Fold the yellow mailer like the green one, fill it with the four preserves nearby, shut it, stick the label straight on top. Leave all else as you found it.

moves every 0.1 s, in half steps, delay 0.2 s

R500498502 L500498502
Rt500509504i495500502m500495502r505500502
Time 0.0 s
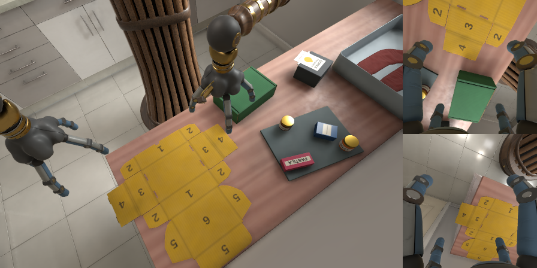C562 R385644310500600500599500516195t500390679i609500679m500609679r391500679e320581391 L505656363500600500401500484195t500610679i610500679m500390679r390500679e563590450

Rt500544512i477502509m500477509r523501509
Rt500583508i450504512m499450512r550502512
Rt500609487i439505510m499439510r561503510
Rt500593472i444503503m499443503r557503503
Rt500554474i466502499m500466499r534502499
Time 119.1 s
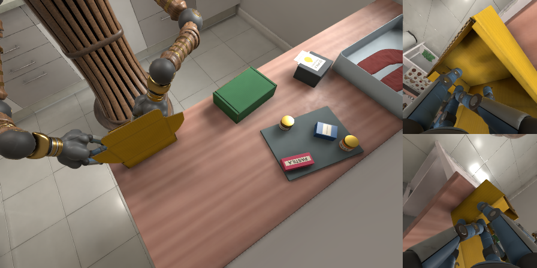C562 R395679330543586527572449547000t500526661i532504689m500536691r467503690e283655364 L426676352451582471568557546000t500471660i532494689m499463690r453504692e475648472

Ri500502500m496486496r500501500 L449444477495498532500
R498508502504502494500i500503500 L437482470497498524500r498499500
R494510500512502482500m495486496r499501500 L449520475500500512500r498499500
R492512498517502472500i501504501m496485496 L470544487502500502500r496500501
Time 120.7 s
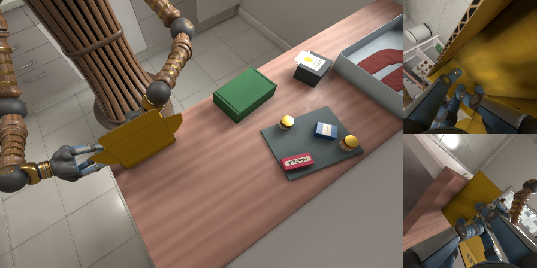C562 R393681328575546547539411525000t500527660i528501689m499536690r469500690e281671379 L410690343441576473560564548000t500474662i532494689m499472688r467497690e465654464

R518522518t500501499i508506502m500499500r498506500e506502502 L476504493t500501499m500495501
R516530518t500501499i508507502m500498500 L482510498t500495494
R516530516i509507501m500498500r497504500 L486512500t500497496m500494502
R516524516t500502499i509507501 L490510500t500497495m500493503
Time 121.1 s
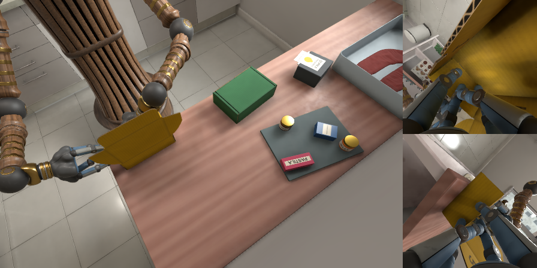C562 R392684328575546547539411525000t500528660i529503689m499536690r470503689e280671379 L408690342441576473561563548000t500475662i532494689m499473687r468496690e464654462

R516522516t500503498i509507501m500497500r496503501 L492508500502500500500t500499497m500492503
R516522514t500502499r498502500 L492506502t500497496
R516522514i505505501m500492499r499500500 L494504502t500498497m499491503
R514518514m500487498r499500501 L494504502t500497496m499490503
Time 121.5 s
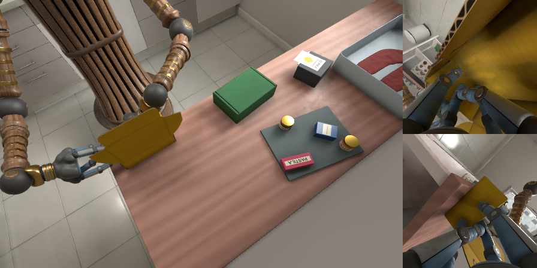C562 R393687328576545548537410524000t500530658i533506689m499546692r468506689e281672380 L408692342441577474560563549000t500477661i532494689m499474687r468496690e464654463

Ri504503501m500483497r500499500 Lt500498498m499489503
Rm500479497r499500501 Lt500497497m499488503
Ri504503501m500477496r497500501 L492500498t500498498m499487503r499502500
Rm500474495 Lt500498497m499486503
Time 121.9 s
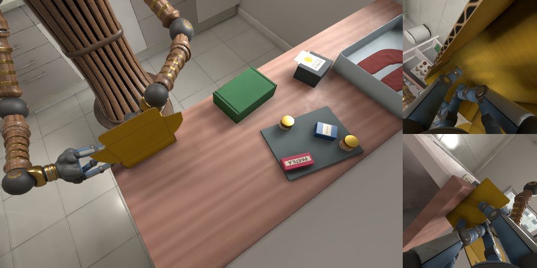C562 R393688328576545548538411524000t500530658i533506690m499550692r468504689e281672380 L409692343441577474560563549000t500477661i532494689m499474687r469495689e464655463

R512512512i504503501m500471494
R512516512i504503501m500470494r495500501 Lm499487503
R512520512m500468493 Lt500499499r499503501
R512522512i505503501m500466492 Lt500498498m499488503
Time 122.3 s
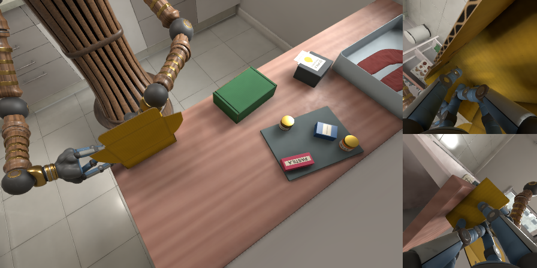C562 R393688328576545548537411524000t500530658i533506690m499549692r469504690e281672380 L409692343441577474561563549000t500477660i532494689m499474687r469495689e464655463

R514522512i507502501m500463491r495500501 Lt500499499m499489503
Ri507501501m501460490 Lt500498498m499490503r497503501
Rm501458489r495500500 Lm499490502r499503500
Ri506500501m501456488r495501500 Lm499491502r500503500
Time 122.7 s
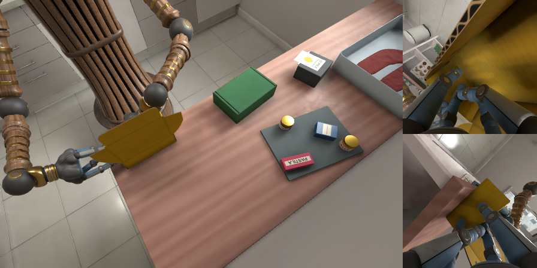C562 R393688328576544548537410524000t500530658i532507690m499550692r467503690e282672380 L409692343442577474561563549000t500477660i532494689m499474687r469496690e464654463

Ri505500501m501454487r496501500 Lt500499499m499492502
R512510512i504499500m501452486r499501500 L496500500500502500500t500499499m499490503r496504501
R510494512m501450484r500502500 L498500502m499491503
R506482510496504506500m501449483 L500498502500502502500m499492502r495504501
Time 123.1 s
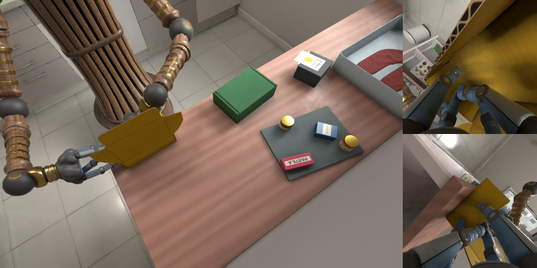C562 R393687328576544549537410524000t500530658i533505690m499548692r465501690e282672379 L409692343442577474561563548000t500477660i532494689m499474686r470496690e464654463

R504478508i502505500m501450481r501506500 L500496502500504502500m499494502
R502478508498502504500i502506500m501452480r501507500 L496494500m499495502
R502486508498502502500t500501498i502507500m500458481r502508499 L488494496t500499499m500496502r494505500
R504490506t500501498i502508500m500484494 L484492494m500497501r495504500
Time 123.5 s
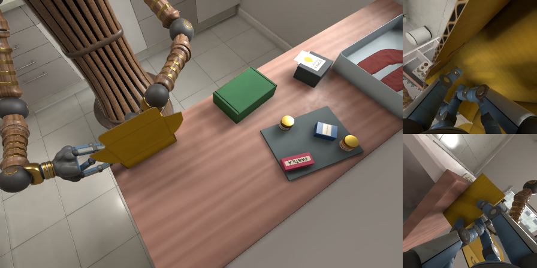C562 R393683329575546547540411524000t500528661i534501689m499529688r466500690e281672380 L409692343441576475562563547000t500477660i532494689m498473687r469497690e464654463

Rt500501498i498509500m500500499r502507499 L480492492m500499500r495503500
Rt500498500i497510500m500504500r503506499 L478492493m501499500
R508498510t500498500i501510500m500505501 L478494493t500498498r494500501
R510498510t500499500i501509500m500508501 L482492492500500500500t500499498m501499501r493500502
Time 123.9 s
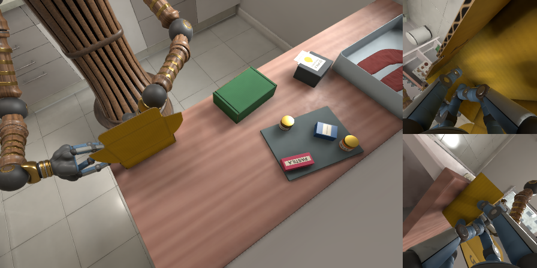C562 R393682329576547546540412525000t500527660i534503690m499531688r468504689e281672380 L407691341441577475561563547000t500478660i532494689m498475686r467499689e463654462

R514500512t500501499i501509500m500508501 L482490494t500498497m501499501r494499502
R516506514t500501500i501509500m500499500 L482494494t500498498m501500501r495499501
R514518516t500502499i501509500m500499501r504502500 L484500496t500497497r500499500
R514526516m500494500 L484504498t500497497m501499501r502499500
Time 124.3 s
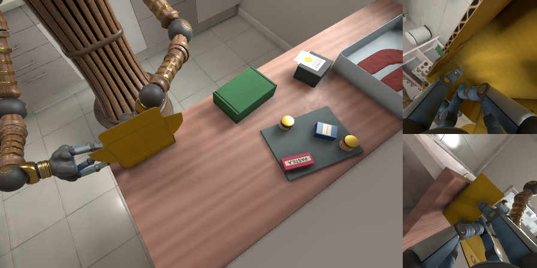C562 R392682328576547546539411525000t500527659i533505690m499539689r468506689e281672379 L406690340441577475562563548000t500480661i532494689m499478685r461498691e463653460

R516528516500502502500t500503498m500495499r502500500 L486504498t500497496r508499499
R518526516t500500501i504505500m500499500r499499500e504504504 L488502498
R516524514t500501500i504503500m500498500r499498500 L488498498t500496495
R516526514t500502499r498498501 L488500498t500497496m502498502
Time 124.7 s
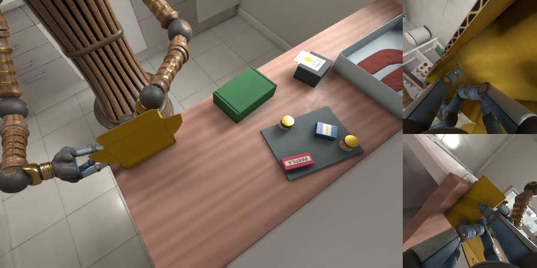C562 R392685328576546547539411524000t500529659i532511690m499539690r471507689e280672380 L406691341441577475562562548000t500481661i532494689m498479685r466497690e462653460

R516526514t500502499i501501500m500493499r498497501 L490502500t500496495
R516522514i501500500m500490499r499498500 L492502500t500496496
Ri500499500m500486498r498499500 Lt500495495
Ri500498500m500483497r499500500 Lm502497502
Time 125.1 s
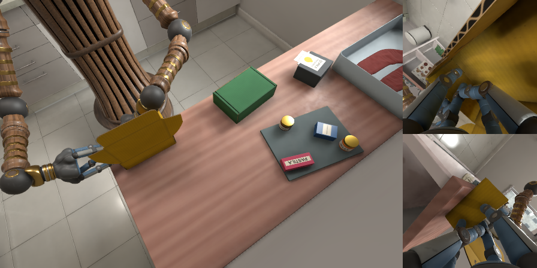C562 R392687328577544547538410523000t500530659i533514689m499547692r469504690e280673381 L406692341441577475561563548000t500482661i532494689m498479686r468497690e462654461

Ri500496501m500480497 Lm503496502
Ri500495501m500478496 Lm503495502
Ri500494501m500476495 L496496502500502500500
Ri501493500m500470493 L508488508500504500500t500495495m503494502
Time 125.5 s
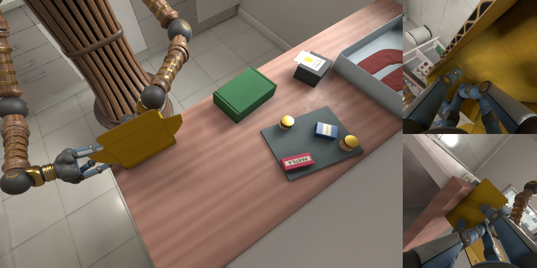C562 R392687328577544547537410523000t500530659i533511690m499546692r468504690e280673381 L406692341441577475561563548000t500483662i532494689m498478687r468497690e462654461

R510504510i502493501m500469493 L522476513500506500500m503492502
R502478504496502508500i501494500m499469492 L534464517498504502500m503492502e522482507
R492464498496504506500i499499500m499467491 L543456525498502504500t500497497m500491502
R482466496496504504500i498502499m499471491 L551444531496500506500t500501500m498491502
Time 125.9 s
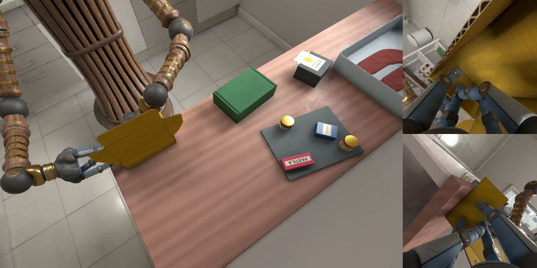C562 R393685328577545546538411523000t500529660i534503691m500538691r468502690e280673380 L411688343440576476562563546000t500479658i532494689m501470689r468497690e465652462

R474478505496504506500t500501499m500490497 L555438535492500508500t500498500m498495501
R472496521494502510500t500500499m500498499 L561446539488500510500t500497500m499499500
R479504525496500508500i500501500m500501499 L565456540484500510500t500495500m499502499e523514553
R490502512498500504500t500500499 L567462540480500510500t500496500e519518558
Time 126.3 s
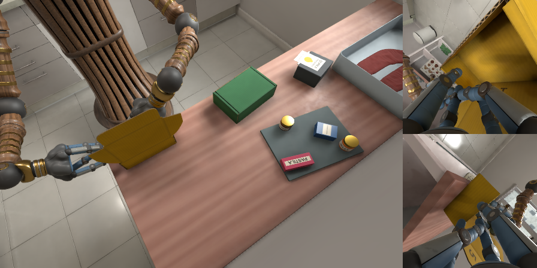C562 R388681329576550542543413524000t500528660i532505689m499534690r468504690e277674382 L423676350436571471559569542000t500477658i532494689m499463691r468497690e471653471

Rt500499500m500500499 L569472540480500510500t500497500m500502500e513522556
Rt500501499 L571488542484500510500t500498500m500501500
R500500502t500499500 L575504544488500512500m500502500
L579520548492500512500m500502500
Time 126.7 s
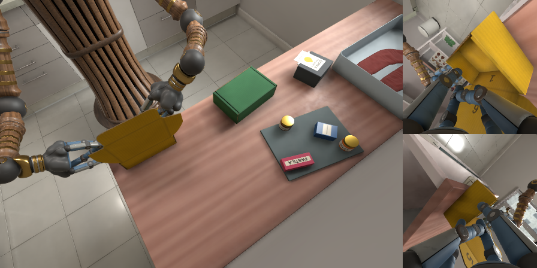C562 R386682330575551542545414525000t500528659i532505690m499535689r468504690e276675383 L438669359431562461553579532000t500473658i532494689m499463691r468497690e474658485

Rt500499500 L573532544492500512500t500499499
Rt500502499m500495499 L557538535494500510500m500501500e497516526
L535540523496500508500m500501500e496510514
Rt500501500 L516540512t500499499
